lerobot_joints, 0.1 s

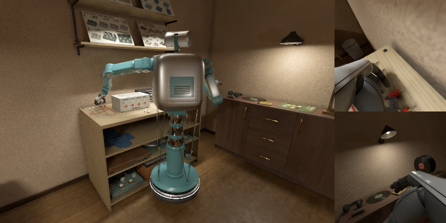R joints -9 20 10 131 130 78 -59, 394 -510 1037, 79 -46 -40, -36 -88 30, 96, tips 15 -12 123, 21 106 124, 4 106 125. L joints 73 73 -104 63 -117 49 -45, 435 687 847, 43 -5 -90, 40 -89 24, 14, tips 17 -27 106, 17 -67 107, 6 -43 74. Torso joints 346. Base. Camera -1298 307 1276, 94 -17 -29, -17 -99 1
{"right_j1.pos": -9.2, "right_j2.pos": 20.2, "right_j3.pos": 9.9, "right_j4.pos": 131.4, "right_j5.pos": 130.1, "right_j6.pos": 77.9, "right_j7.pos": -58.7, "right_grip.pos": 100, "right_thumb_x.pos": 15.0, "right_thumb_y.pos": -11.9, "right_thumb_z.pos": 123.1, "right_index_x.pos": 21.2, "right_index_y.pos": 105.6, "right_index_z.pos": 124.2, "right_middle_x.pos": 4.0, "right_middle_y.pos": 106.2, "right_middle_z.pos": 125.3, "left_j1.pos": 73.1, "left_j2.pos": 72.9, "left_j3.pos": -103.9, "left_j4.pos": 63.4, "left_j5.pos": -116.6, "left_j6.pos": 48.8, "left_j7.pos": -44.8, "left_grip.pos": 14, "left_thumb_x.pos": 16.9, "left_thumb_y.pos": -26.6, "left_thumb_z.pos": 106.4, "left_index_x.pos": 17.4, "left_index_y.pos": -67.2, "left_index_z.pos": 107.3, "left_middle_x.pos": 6.1, "left_middle_y.pos": -43.5, "left_middle_z.pos": 74.2, "t1.pos": 346.2, "forward.pos": 0.0, "left.pos": 0.0, "turn_left.pos": 0.0}

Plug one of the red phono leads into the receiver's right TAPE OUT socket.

{"right_j1.pos": -9.2, "right_j2.pos": 20.2, "right_j3.pos": 9.9, "right_j4.pos": 131.4, "right_j5.pos": 130.1, "right_j6.pos": 77.9, "right_j7.pos": -58.7, "right_grip.pos": 100, "right_thumb_x.pos": 15.0, "right_thumb_y.pos": -11.9, "right_thumb_z.pos": 123.1, "right_index_x.pos": 21.2, "right_index_y.pos": 105.6, "right_index_z.pos": 124.3, "right_middle_x.pos": 4.0, "right_middle_y.pos": 106.1, "right_middle_z.pos": 125.3, "left_j1.pos": 71.1, "left_j2.pos": 71.0, "left_j3.pos": -104.1, "left_j4.pos": 59.8, "left_j5.pos": -115.3, "left_j6.pos": 46.3, "left_j7.pos": -45.5, "left_grip.pos": 14, "left_thumb_x.pos": 16.9, "left_thumb_y.pos": -26.0, "left_thumb_z.pos": 106.6, "left_index_x.pos": 17.3, "left_index_y.pos": -66.7, "left_index_z.pos": 107.5, "left_middle_x.pos": 6.1, "left_middle_y.pos": -43.2, "left_middle_z.pos": 74.6, "t1.pos": 346.2, "forward.pos": -0.1, "left.pos": 0.0, "turn_left.pos": 0.0}
